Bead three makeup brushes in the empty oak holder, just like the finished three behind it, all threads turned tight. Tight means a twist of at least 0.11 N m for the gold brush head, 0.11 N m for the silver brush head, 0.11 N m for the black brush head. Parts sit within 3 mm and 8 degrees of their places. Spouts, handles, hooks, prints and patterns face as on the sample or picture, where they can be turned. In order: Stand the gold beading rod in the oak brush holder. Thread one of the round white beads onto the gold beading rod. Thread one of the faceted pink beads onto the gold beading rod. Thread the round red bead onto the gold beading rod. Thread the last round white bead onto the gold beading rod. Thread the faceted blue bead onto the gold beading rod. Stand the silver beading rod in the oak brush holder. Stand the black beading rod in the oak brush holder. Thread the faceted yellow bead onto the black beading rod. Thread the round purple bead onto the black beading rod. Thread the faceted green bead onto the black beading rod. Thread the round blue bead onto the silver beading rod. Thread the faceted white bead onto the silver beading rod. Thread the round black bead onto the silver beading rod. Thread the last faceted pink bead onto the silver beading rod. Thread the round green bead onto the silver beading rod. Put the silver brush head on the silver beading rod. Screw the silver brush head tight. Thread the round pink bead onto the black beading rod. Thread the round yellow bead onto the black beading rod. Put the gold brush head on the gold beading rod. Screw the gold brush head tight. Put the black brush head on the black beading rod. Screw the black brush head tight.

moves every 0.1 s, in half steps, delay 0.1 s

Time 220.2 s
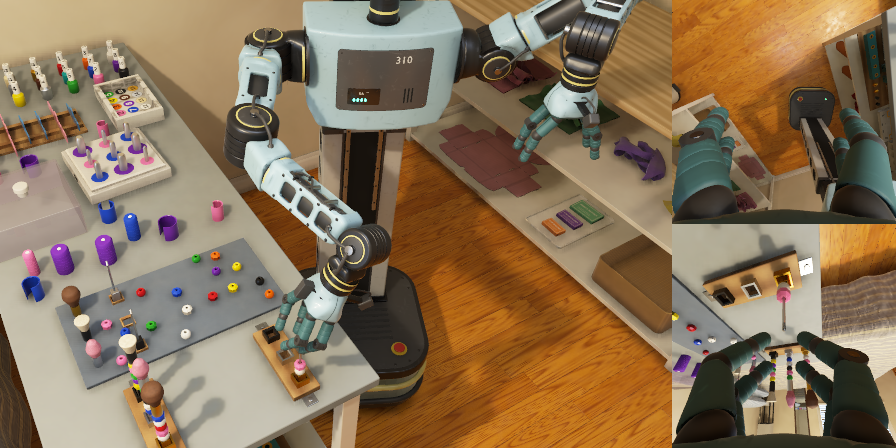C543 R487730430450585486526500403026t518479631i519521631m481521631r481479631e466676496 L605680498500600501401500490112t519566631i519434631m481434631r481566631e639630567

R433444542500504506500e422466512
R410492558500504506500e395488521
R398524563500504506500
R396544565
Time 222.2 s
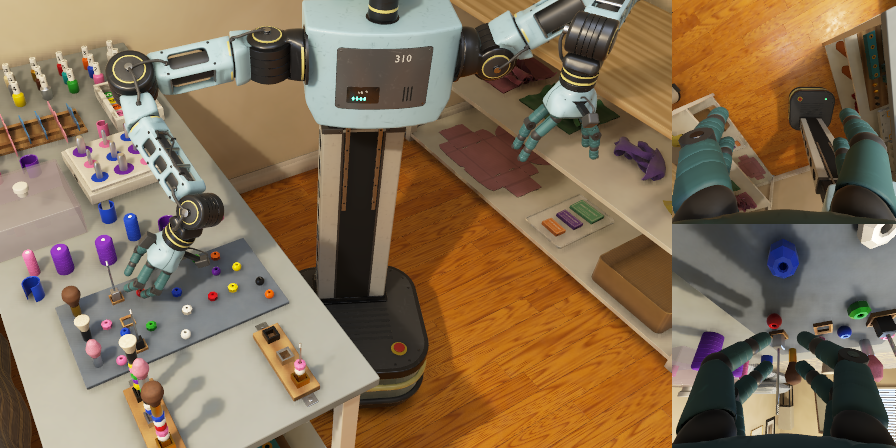C543 R406755480437577488519501402026t518479631i519521631m481521631r481479631e404678543 L604680498500600501401500490112t519566631i519434631m481434631r481566631e639629567

hold
hold
hold
hold
hold
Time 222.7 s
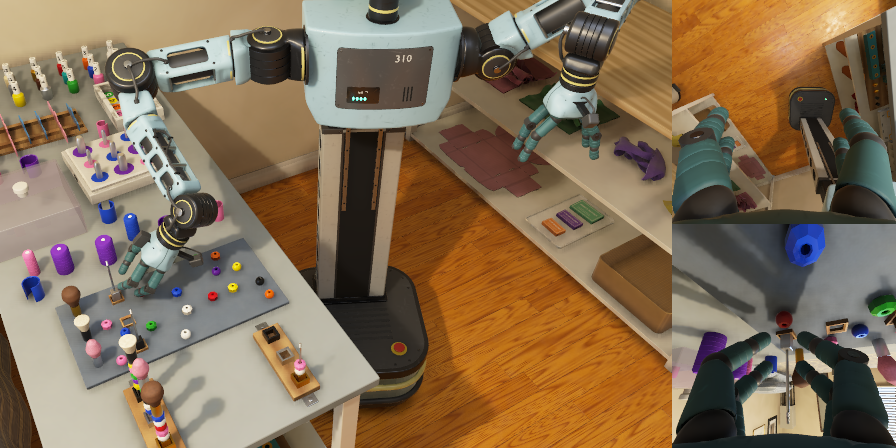C543 R404756482437576488519500402026t518479631i519521631m481521631r481479631e403678546 L604680498500600501401500490112t519566631i519434631m481434631r481566631e639629567

hold
R502498500
R504498500
hold
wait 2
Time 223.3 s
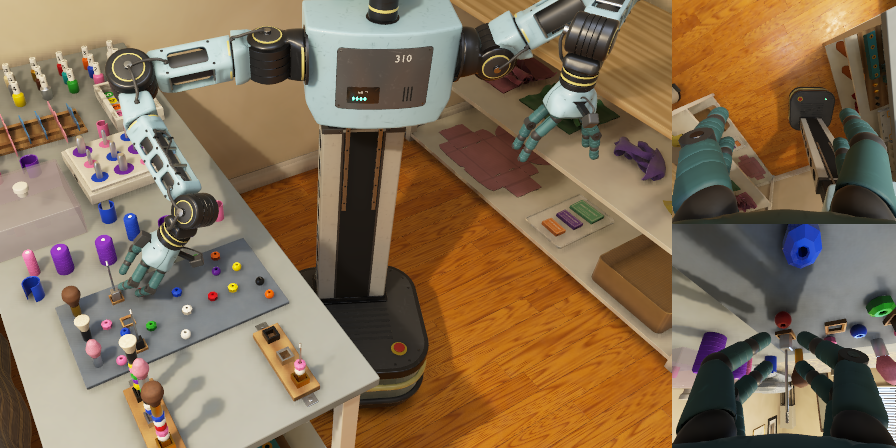C543 R404756482437576488519500402026t518479631i519521631m481521631r481479631e404678546 L604680498500600501401500490112t519566631i519434631m481434631r481566631e639629567

R502510502
R502520502
R502526502
R500524502t500505500i500495500m500495500r500505500
R502516502
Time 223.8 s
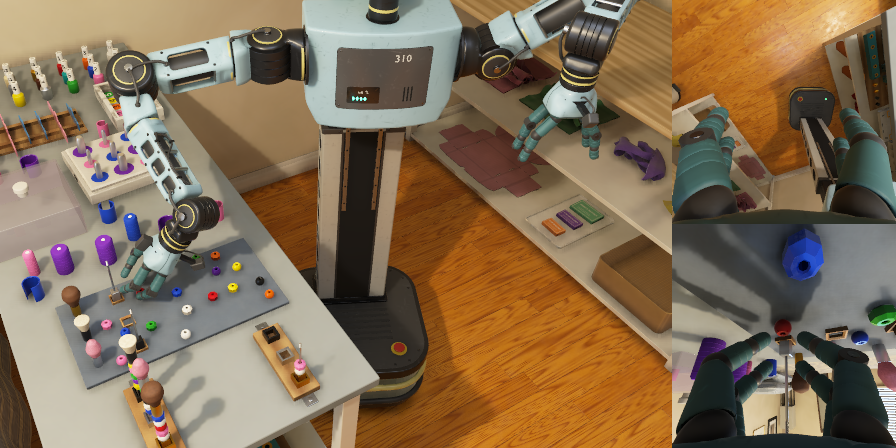C543 R404759482437576488519500402026t518479631i519521631m481521631r481479631e404679544 L604680498500600501401500490112t519566631i519434631m481434631r481566631e639629567

R502508502t500505500i500495500m500495500r500505500
Rt500501500m500498500r500502500
Rt500504499i500492498m500493498r500507498
Rt500506498i500490496m500491497r500509497
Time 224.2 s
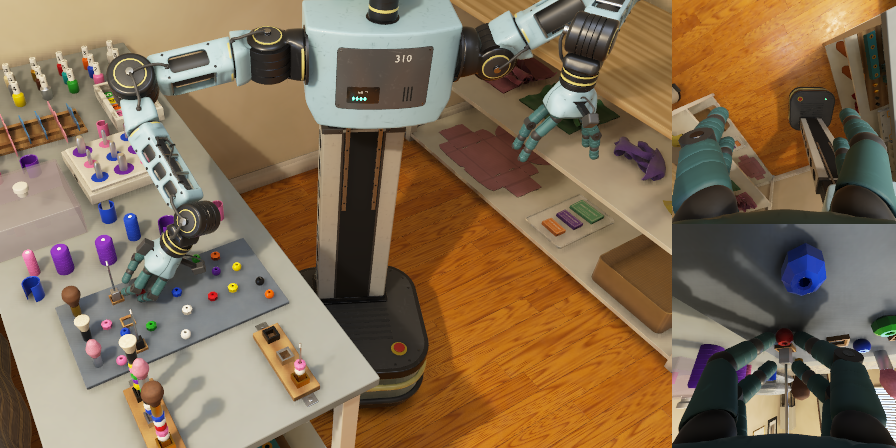C543 R405762482436576488519500402017t518484631i519517631m481516631r481484631e404679543 L604680498500600501401500490112t519566631i519434631m481434631r481566631e639629567

Ri500490496m500492497r500508497
Ri500493498m500497499r500503499
R500500502t500503499i500495499m500502501r500498501
hold
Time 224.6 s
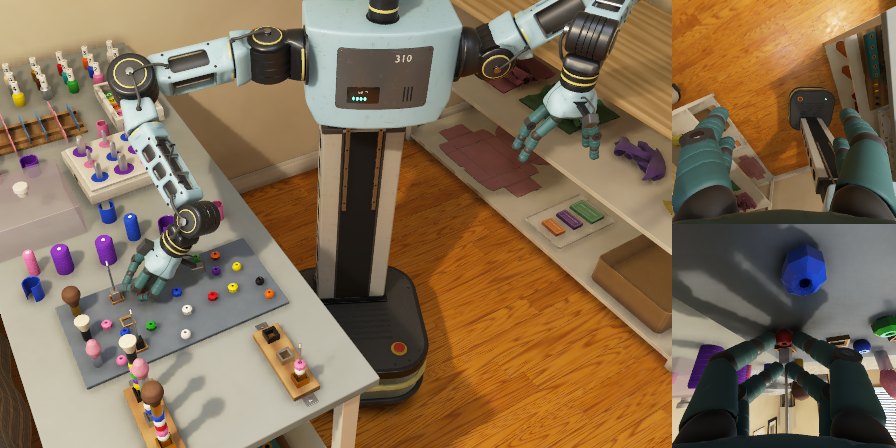C543 R405762482437576488519500402014t518485631i519515631m481508628r481492628e404679543 L604680498500600501401500490112t519566631i519434631m481434631r481566631e639629567

R504490500500498500500
R510470494
R533456481500496500500
R565454462500496500500
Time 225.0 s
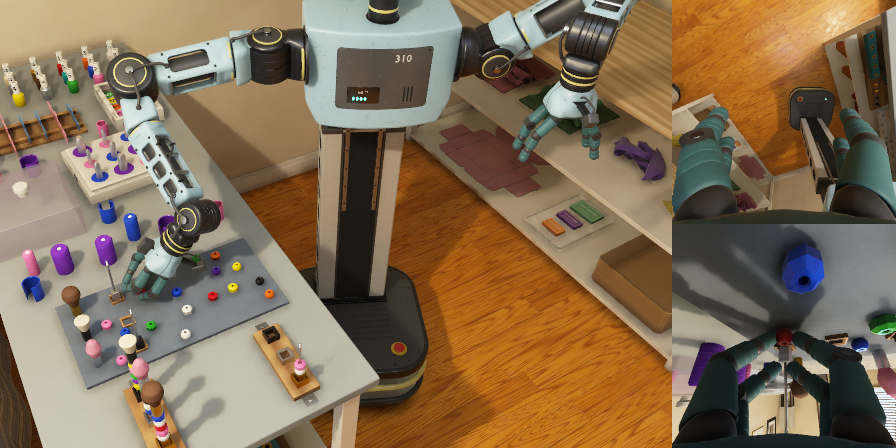C543 R405760481437576488519500402015t518485631i519516631m481510630r481490629e404679544 L604680498500600501401500490112t519566631i519434631m481434631r481566631e638629567

R593460447500494500500e532494421
R608462435500494500500
R610462433500494502500
R610462435500494500500
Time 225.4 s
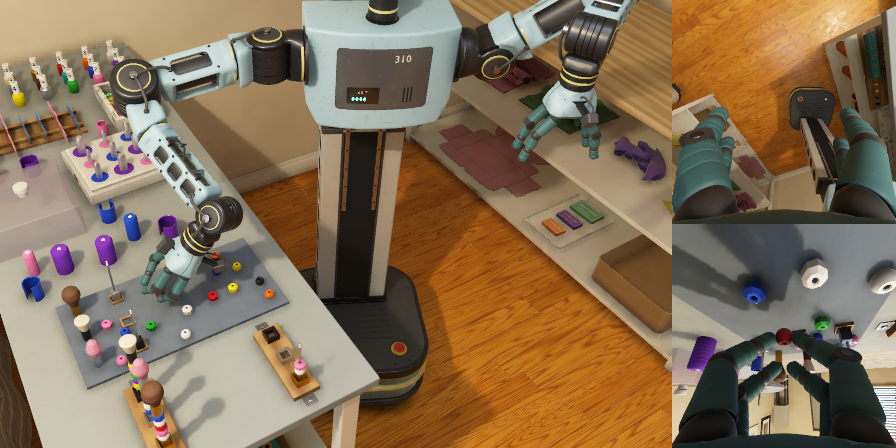C543 R419752473437577485523500403015t518485631i519516631m481511630r481489630e409678533 L604680498500600501401500490112t519566631i519434631m481434631r481566631e638630567

R610462437500494500500
R610462437500494500500
R610464435500492500500e578488422
R610464435
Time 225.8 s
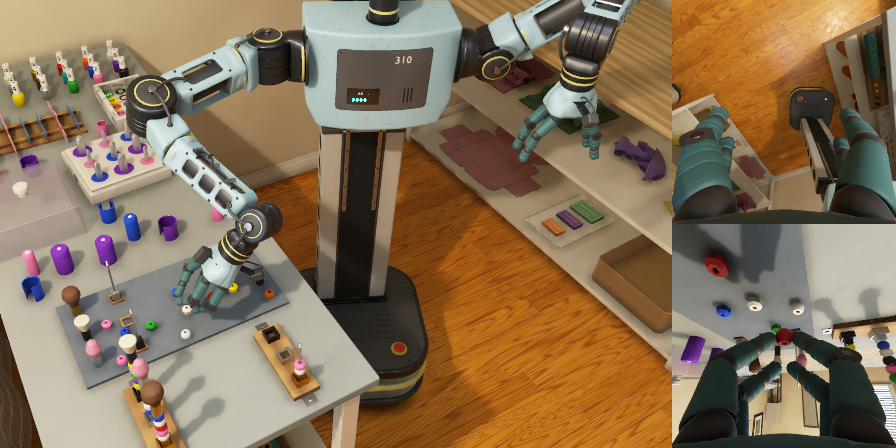C543 R439746460437576484526501403015t518485631i519516631m481511630r481489630e420677517 L604680498500600501400500490112t519566631i519434631m481434631r481566631e638630567

R610462435498492500500
R610462435
R610462435500492498500
R610464437500492498500t500504499i500493498m500499500r500501500
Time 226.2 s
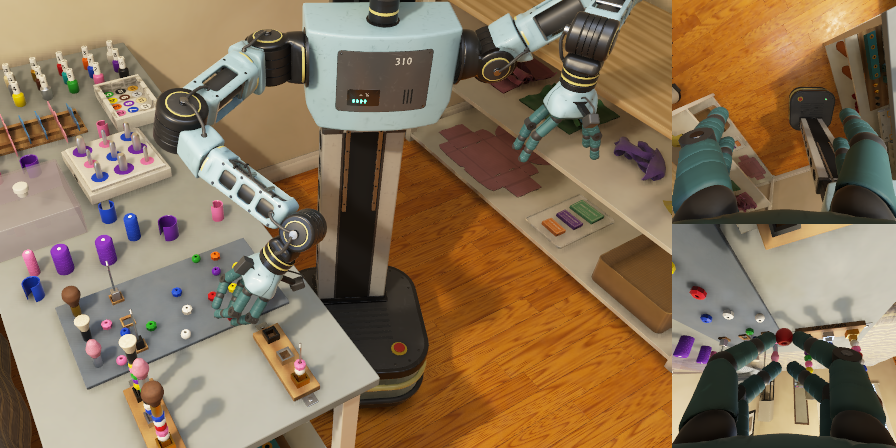C543 R459739448438576481530501405015t518485631i519516631m481511630r481489630e436675505 L604680498500600501401500490112t519566631i519434631m481434631r481566631e638630567

R608464437498492500500i500492497m500498499r500502499
R604464439498492500500t500505499i500491497m500497499r500503499e617494471
R589468446t500506498m500497498r500503498e609494481
R569474458498494500500i500490496m500496498r500503498e590496490
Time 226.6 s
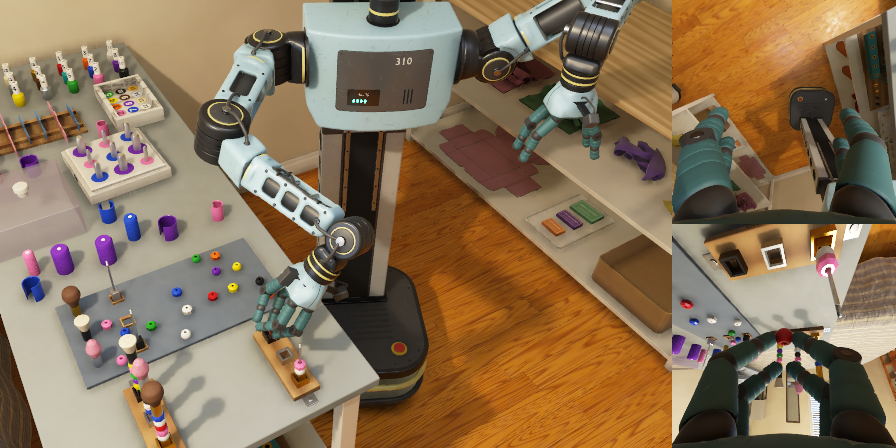C543 R479733436439576479533501406014t518485631i519515631m481509629r481491629e456675497 L605680498500600501401500490112t519566631i519434631m481434631r481566631e638630567

R545484473
Rm500498500r500502500
Rt500505498i500492497m500500501r500500501
Rt500503499i500495498m500503501r500497501
